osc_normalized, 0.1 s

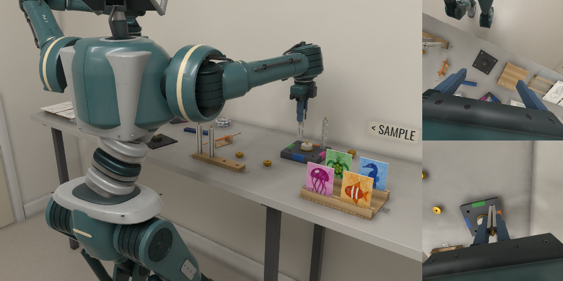R 607 -289 125, 1 -1 -100, 99 -11 1, 15. L 367 255 285, 0 0 -100, 0 100 0, 110. Base. Camera -747 -707 562, 81 47 -35, 50 -87 -1

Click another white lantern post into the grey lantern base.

[-0.002, -0.005, -0.017, 0.000, 0.000, 0.000, 0.86, 0.000, 0.000, 0.000, 0.000, 0.000, 0.000, -1.00, 0.000, 0.000, 0.000]
